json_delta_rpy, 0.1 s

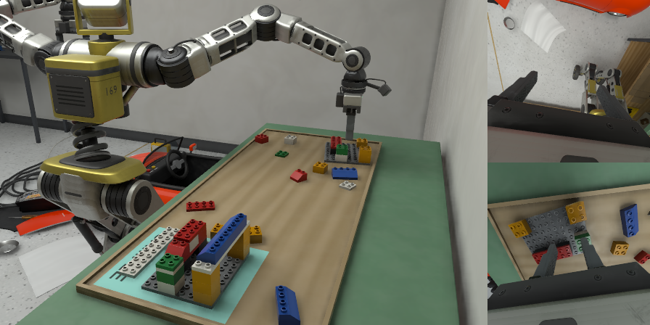R 223 -678 908, 1 -1 -100, -99 -13 -1, 44. L 289 364 1074, 0 0 -100, 0 -100 0, 110. Base. Camera -952 -834 1272, 86 36 -37, 38 -92 0

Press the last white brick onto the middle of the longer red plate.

{"right": {"position": {"x": 7.9, "y": 21.6, "z": -0.9}, "rotation": {"roll": 0.0, "pitch": -0.1, "yaw": -1.7}}}
